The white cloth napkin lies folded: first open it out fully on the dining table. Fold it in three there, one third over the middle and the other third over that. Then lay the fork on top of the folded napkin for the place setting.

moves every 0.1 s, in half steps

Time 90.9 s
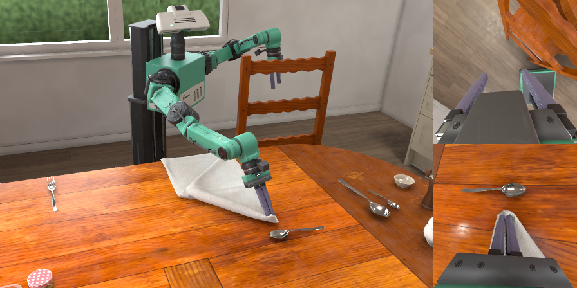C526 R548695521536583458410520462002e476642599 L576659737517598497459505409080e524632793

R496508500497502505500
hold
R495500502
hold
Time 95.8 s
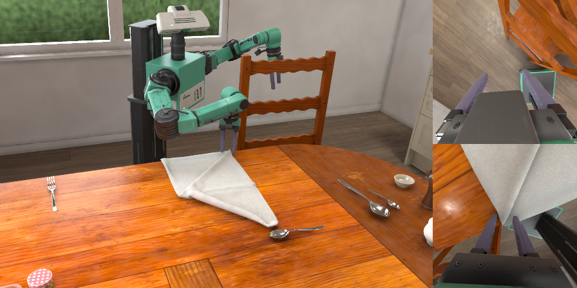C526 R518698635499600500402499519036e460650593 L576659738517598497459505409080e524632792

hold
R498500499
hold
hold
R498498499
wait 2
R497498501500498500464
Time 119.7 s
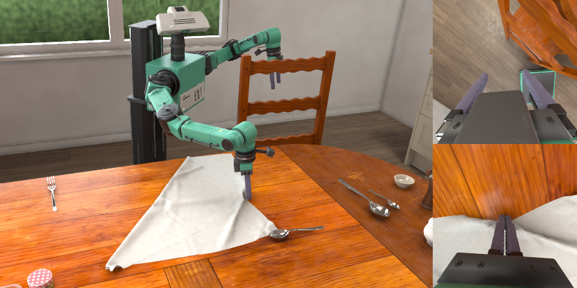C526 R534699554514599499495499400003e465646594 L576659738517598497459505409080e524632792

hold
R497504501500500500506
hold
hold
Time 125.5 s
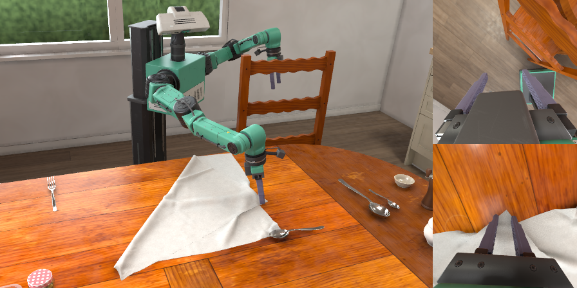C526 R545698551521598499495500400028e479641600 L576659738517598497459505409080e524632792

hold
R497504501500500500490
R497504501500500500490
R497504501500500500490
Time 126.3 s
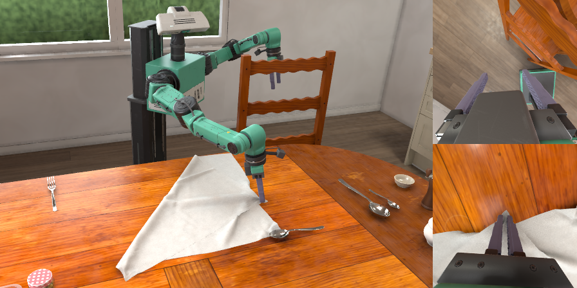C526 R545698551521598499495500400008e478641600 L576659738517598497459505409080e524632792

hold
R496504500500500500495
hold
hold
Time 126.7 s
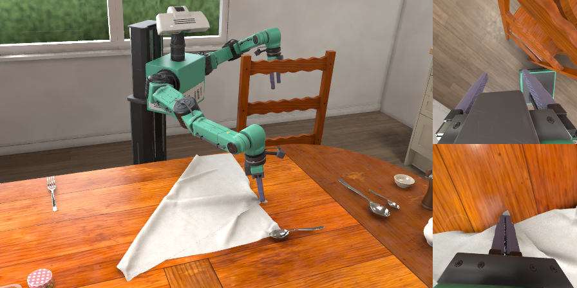C526 R545698551521598499495500400001e478641600 L576659738517598497459505409080e524632792

hold
R482484505502500501500
R466462510504500500500
R444438515505500498500
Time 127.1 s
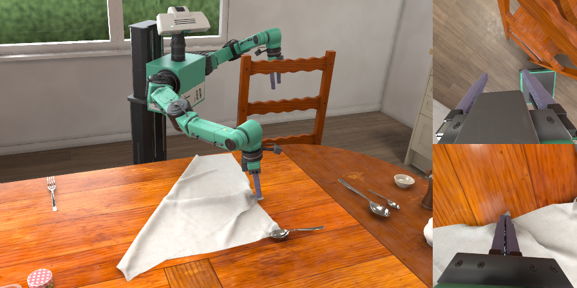C526 R540693552521598500495501400001e472642597 L576659737517598497459505409080e524632792

R426424520508500497500
R413422524509500495500
R405430527512500495500
R397438528513500495500
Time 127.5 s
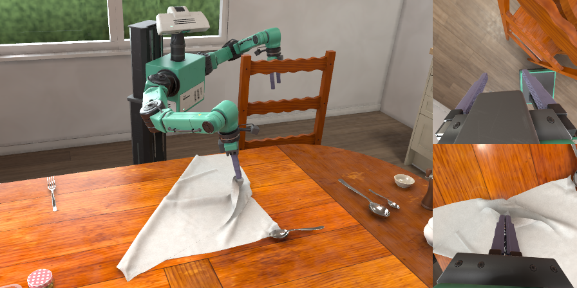C526 R521678557525597506495507400001e451641590 L576659738517598497459505409080e524632793

R395446529513500495500
R392456530513500495500
R388464530513500495500
R385470531515500496500
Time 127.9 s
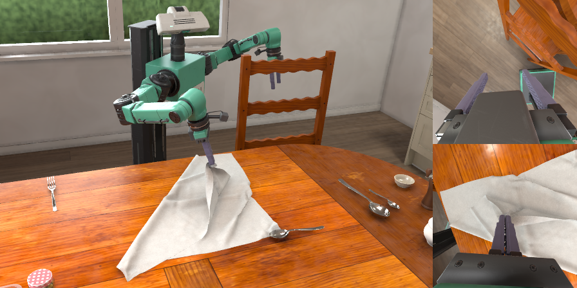C526 R498669563529595514495516401001e428637592 L576659737517598497459505409080e524632792

R384476533515498496500
R385480531513498495500
R384484533514500494500e416468559
R382490532516500494500e426482562
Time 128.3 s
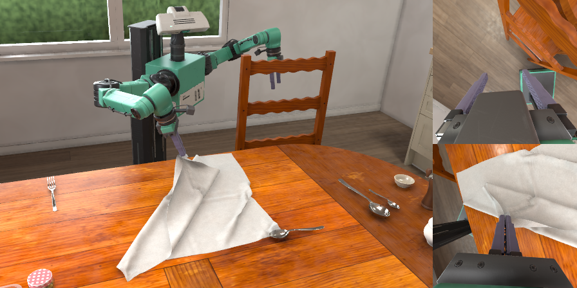C526 R473666569532592523496525403001e407628604 L576659738517598497459505409080e524632792

R383498530515500496500e436488562
R383506530513500495500e446492561
R385512531513498495500e452498561
R385518531513498495500e459506558
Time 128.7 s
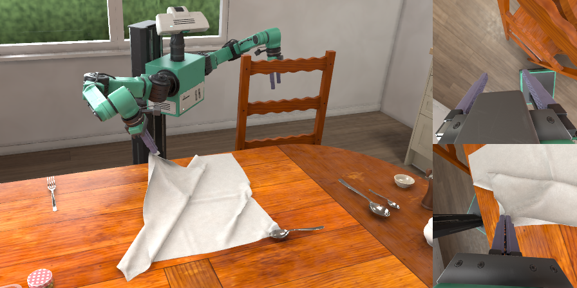C526 R449668575536588532498535406001e394626617 L576659737517598497459505409080e525632792

R385524531513500495500
R385528531513500495500
R388532530513500495500
R393536528512500497500e488498530
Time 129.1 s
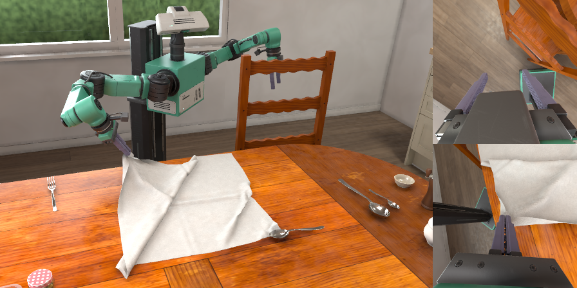C526 R425675582540583540499544410001e388628628 L576659738517598497459505409080e524632792

R397542528511498496500e496482518
R405544525511498496500e504470506
R414546521508500497500e509470495
R424544519507500499500e511480487
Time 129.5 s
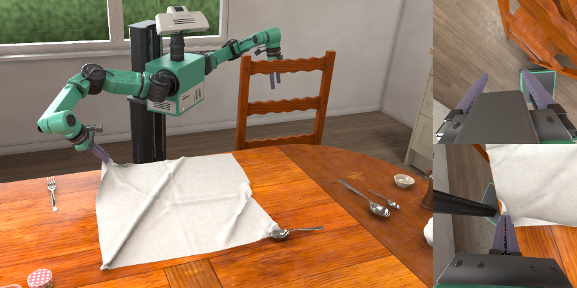C526 R405685587542578546501550413001e388623630 L576659738517598497459505409080e524632792

R433542519507500499500e511490481
R444540515e510498476
R452536512504500500500e508508479
R462530510
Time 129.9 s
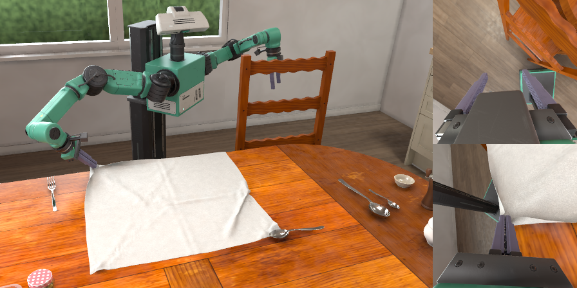C526 R394693590544576549501554416001e390623625 L576659737517598497459505409080e524632792

R471526508502498501500
R484514506502498501500
R495504502
hold
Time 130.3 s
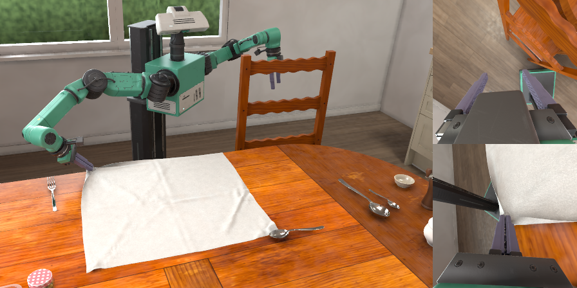C526 R391696590543575550502555416001e390626624 L576659737517598497459505409080e524632792

hold
hold
hold
R502498501
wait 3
R500498500500500500529
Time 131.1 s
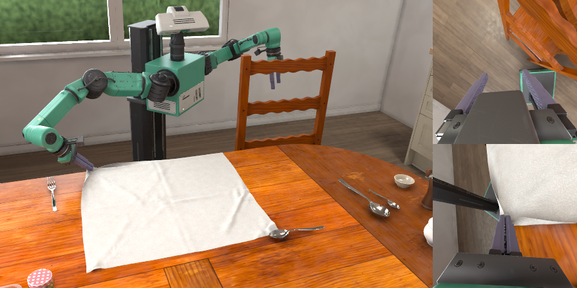C526 R391696590543575550502555416001e390626624 L576659737517598497459505409080e524632792

hold
hold
hold
R500508500
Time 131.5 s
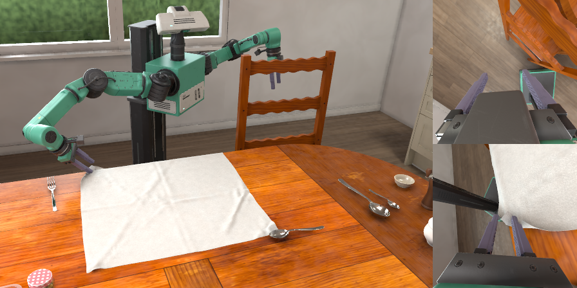C526 R391695590543575550502554416029e390626624 L576659738517598497459504409080e524632792

hold
R489506504
R473504509
R471486510
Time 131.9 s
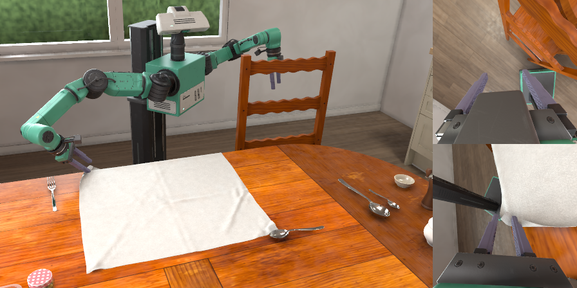C526 R388694591543575550502554416030e390626624 L576659738517598497459505409080e524632792

R481458506
R509440500501502507500e513444506
R546438493502504519500e529412505
R579452489505510531500e537408507
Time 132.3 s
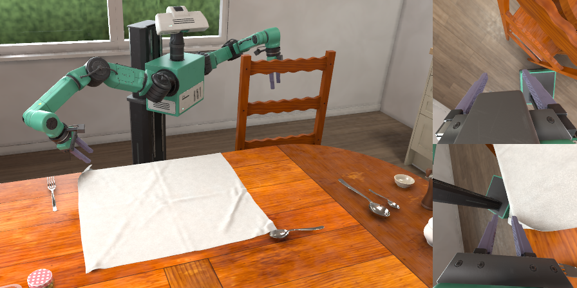C526 R393683591536579550494555417030e393615625 L576659738518598497459505409080e524632792

R601470485506514538500e542422505
R615484483504516542500e543440499
R620490483502518546500e543452490
R621490485500520547500
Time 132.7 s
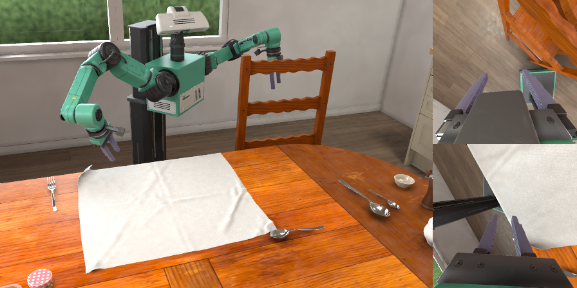C526 R417679587514586549467551420030e402601625 L576659737518598497459505409080e524632792

R623492489498520546500e552470472
R626496492496522545500e538496463
R628496493492526543500e533512454
R627496504487528540500e534514452
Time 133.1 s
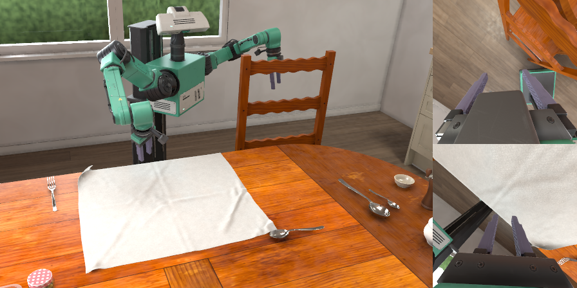C526 R445679585491589545440531427030e412598617 L576659737517598497459505409080e524632792

R625496518483532534500e542508458
R619498540481536526500e541498475
R607502563478540518500e524498487
R597506580478540509500e504506491
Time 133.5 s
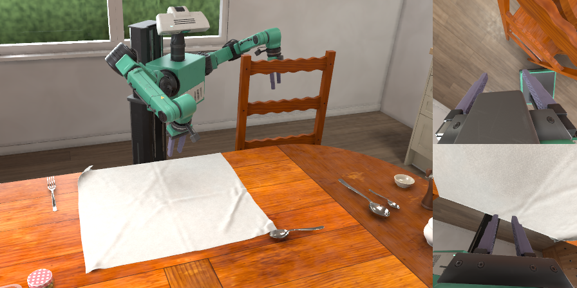C526 R469679596484592535418508443030e420598610 L576659737517598497459505409080e524632792

R587508587479538503500e508498497
R581512589480534499500e517500493
R580514588483530498500e529500485
R577514584488524497500
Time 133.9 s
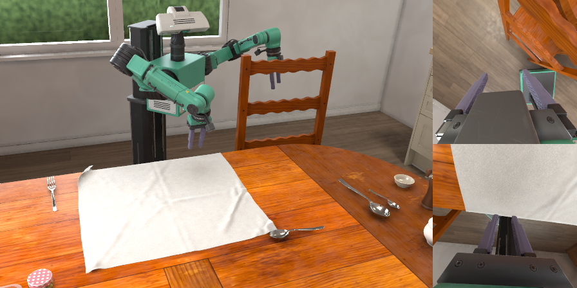C526 R487682615489596525407499462030e425598608 L576659738517598497459505409080e524632792

R575516579493518497500e562494483
R573524569495512496500e570504479
R568530557497506496500e577516475
R558532546e570518479
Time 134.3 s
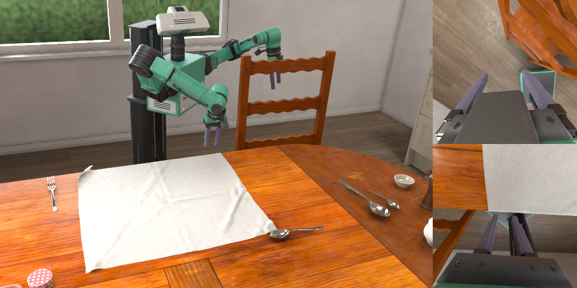C526 R501688630490597522405498468030e441598604 L576659738517598497459505409080e524632792

R546530533e556520485
R531522519e535518488
Re512510493
hold
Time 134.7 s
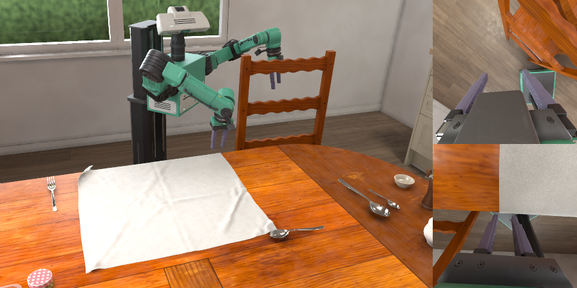C526 R507692634491597523405499469030e450601602 L576659738517598497459505409080e524632792

hold
hold
hold
hold
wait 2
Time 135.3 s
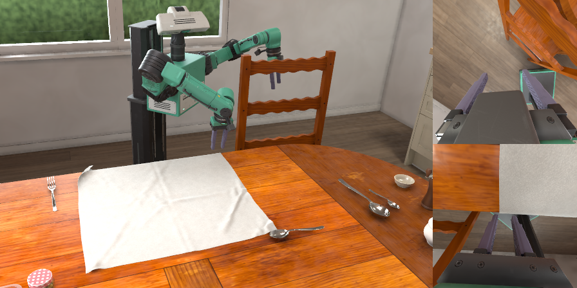C526 R507692633492597523405500469030e449601602 L576659738517598497459505409080e524632792

R486486484
R470472465
R453468446
R441470434503498499500
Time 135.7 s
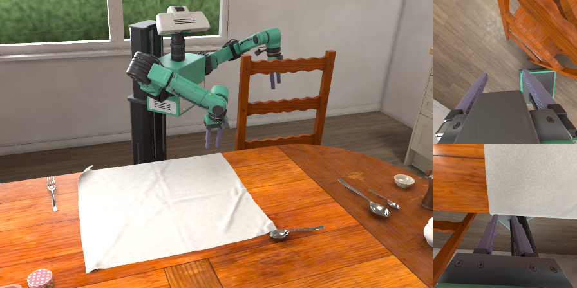C526 R500687625493597523405500469030e439603601 L576659738517598497459504409080e524632792

R435474428504492500500
R430480424507486499500e423536503
R427484422512482499500
R424484423513478500500
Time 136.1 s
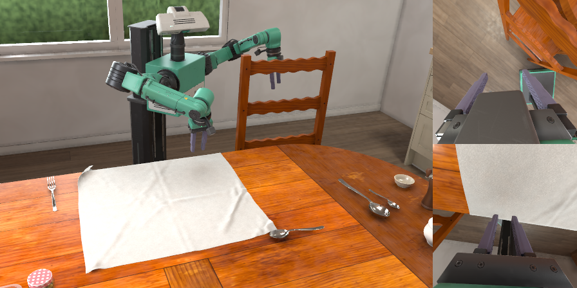C526 R485683608493595530409506459030e421611601 L576659738517598497459504409080e524632792

R419486420516472499500
R412488420519470498500
R404490422516470499500
R395494429515468501500
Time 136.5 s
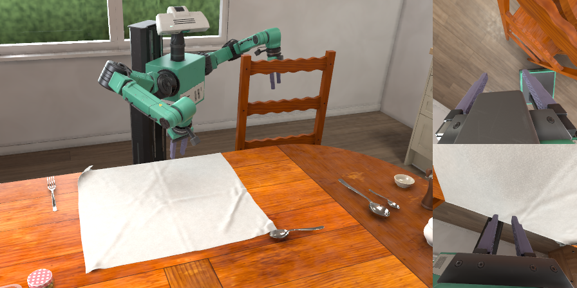C526 R467681591487591540420514442030e414612604 L576659737517598497459505409080e524632792

R386500442511468505500
R379504457505470507500
R374506470502474510500
R372508480498474513500
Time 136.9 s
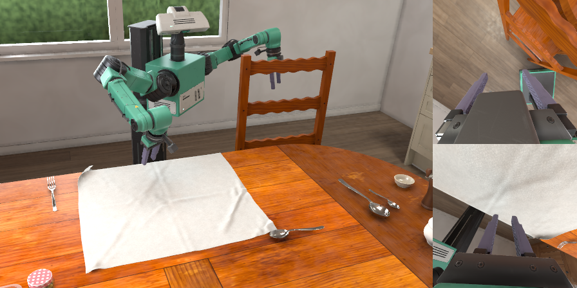C526 R441682583475588540433514427030e410609609 L576659737517598497459505409080e524632792

R372512489497474516500
R372516498496476518500
R379518506494478517500
R390516511494480517500
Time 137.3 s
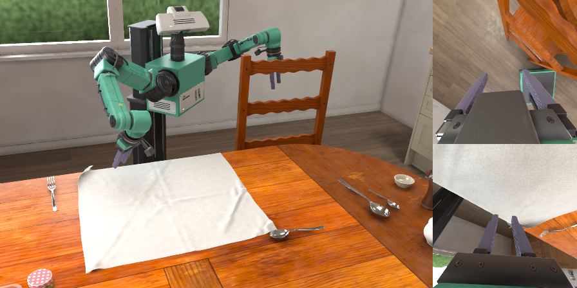C526 R415686582459585532445504417030e406604617 L576659737517598497459505409080e524632792

R414512512495484515500
R444508510495490511500
R471504506497494505500
hold
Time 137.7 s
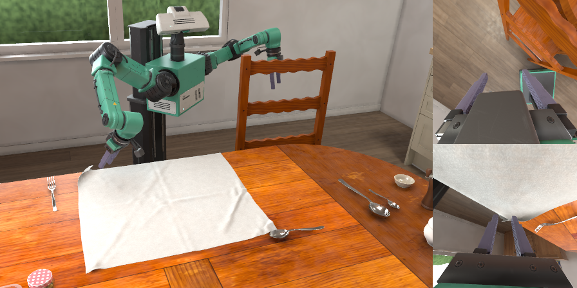C526 R404688584451583527451499413030e404601622 L576659738517598497459505409080e524632792

hold
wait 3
R498500504
hold
hold
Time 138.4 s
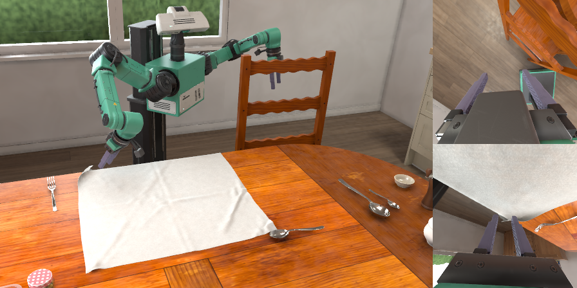C526 R404688584451583527451499413030e404601622 L576659737517598497459505409080e524632792

hold
R488518510501500503500
R477536520502500505500
R471540519502500505500
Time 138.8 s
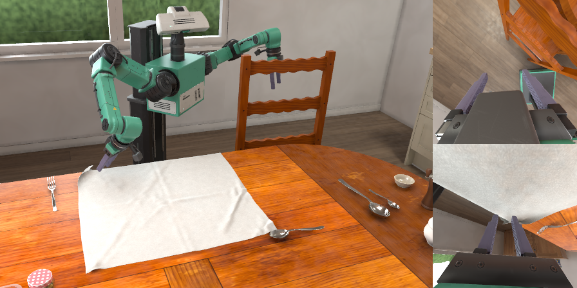C526 R401693587449581527451498413030e404602621 L576659737517598497459505409080e524632792

R466534515
R461520512501500503500
R457506510501500503500
R454498507503500504500
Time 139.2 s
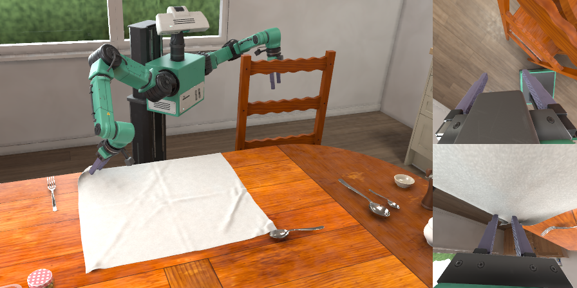C526 R393697589447580528451498413030e403602621 L576659737517598497459505409080e524632792

R453498506504500506500
R451498505504500506500
R450498502504500506500
R447498499503500508500e496506500
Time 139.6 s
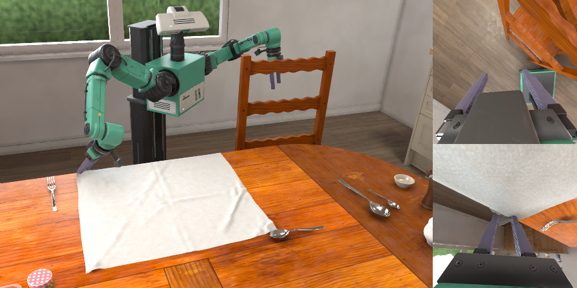C526 R382697589443576531451499413030e403602622 L576659737517598497459505409080e524632792

R451494496503500508500e496508498
R477472487e501498503
R504450478
R519446478
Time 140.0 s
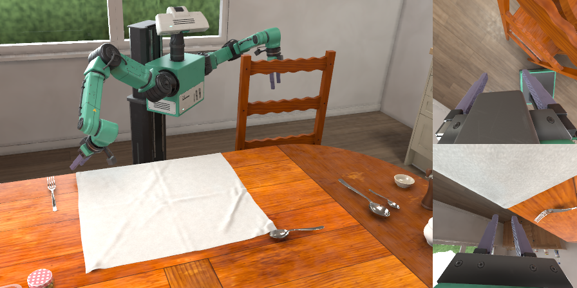C526 R379690586442575531451498413030e403602623 L576659737517598497459505409080e525632792

R521456484
R513474491
hold
hold
hold
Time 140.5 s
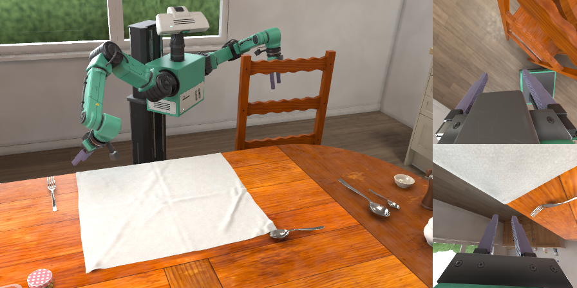C526 R381686584441575531451498413030e404600623 L576659737517598497459505409080e525632792

hold
hold
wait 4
Re490508502
Re480516504
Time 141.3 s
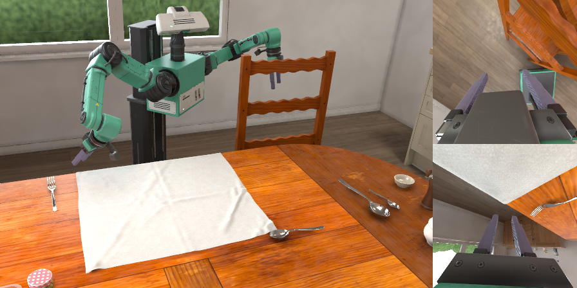C526 R381686584441575532451498413030e403601623 L576659737517598497459505409080e525632792

Re477520507
R508496493499500497506
R527490482496502494500e495512496
R550484466492504489500e501510489
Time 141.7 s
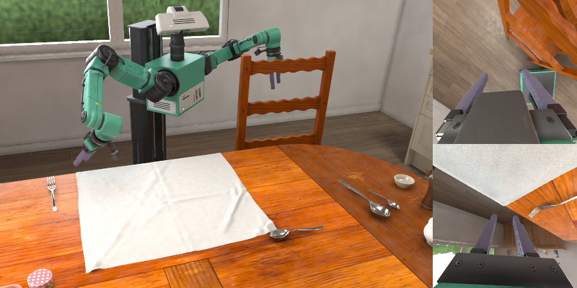C526 R385684581444577531450498414036e400604624 L576659738517598497459505409080e524632792

R572478453487504485500e507510481
R587476444486506482500e510510474
R596476440485508480500e514514467
R601476438484508479500e517516466
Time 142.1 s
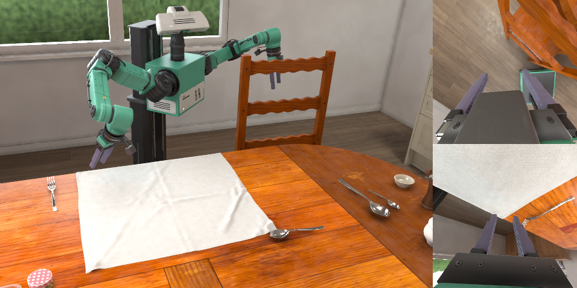C526 R405679568457587525445496417036e403606618 L576659737517598497459505409080e524632792

R602478441482506478500e519518465
R603482443482506478500e519520465
R605484444483508476500
R607486445483508476500
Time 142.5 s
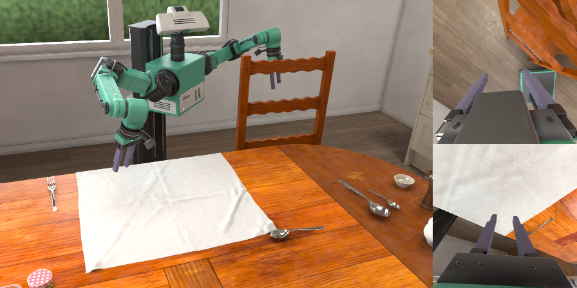C526 R428675556474595515440496420036e407611610 L576659737517598497459505409080e524632792

R607490445483508476500
R608494448483506476500
R609498451482506473500
R611502454478508472500
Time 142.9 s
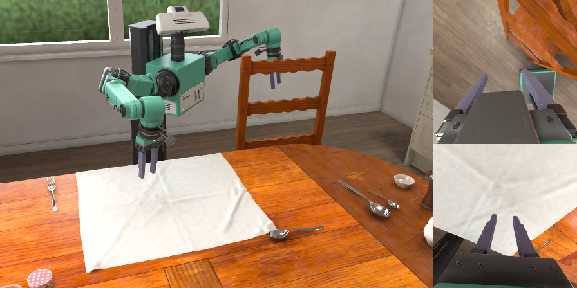C526 R452674545492600504435498424036e414616602 L576659737517598497459505409080e524632792

R613504459474508472500
R615504465472508471500
R618504468471508468500
R616506472468508469500
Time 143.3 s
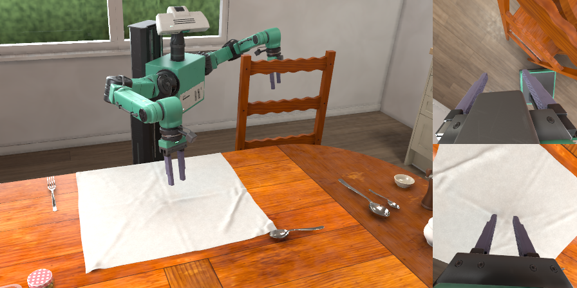C526 R477676537513598484430498429036e418622598 L576659737517598497459505409080e524632792

R615508474468508469500
R614510476470506470500e517542484
R613512477471506473500e526566479
R612512475475506474500
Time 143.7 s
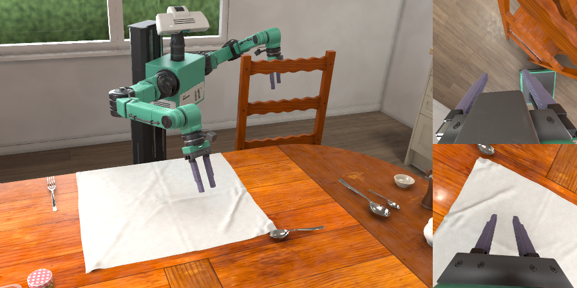C526 R501678532531588464426499433036e422632594 L576659737517598497459505409080e524632792

R609512473476504477500
R603514470480504481500
R602512469483504485500
R598514468487502489500
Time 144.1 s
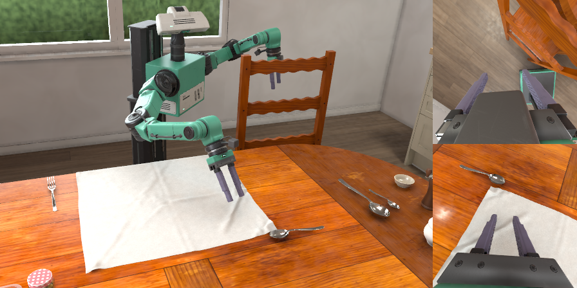C526 R523682525540579454424501435036e438650592 L576659737517598497459505409080e524632792

R593514465490502493500
R585516463
R575518461
R561518465
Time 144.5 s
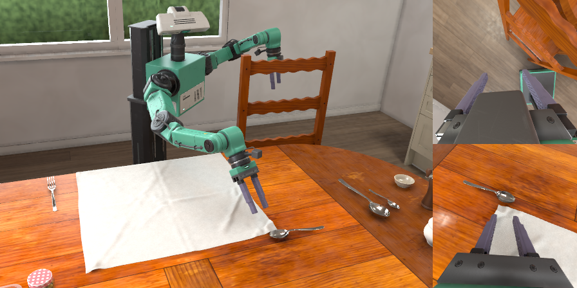C526 R541687517542577452423501436036e460652594 L576659737517598497459505409080e524632792

R546516469
R529510481
R512502495
hold
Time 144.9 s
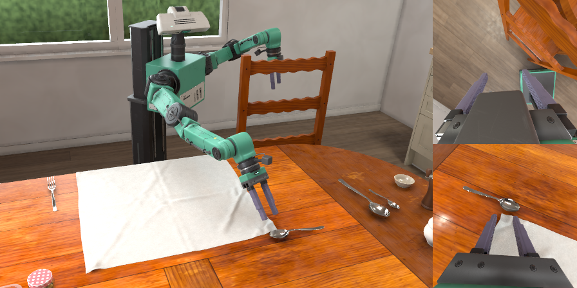C526 R547689514542577451423501436036e472645597 L576659738517598497459505409080e524632793

hold
hold
hold
hold
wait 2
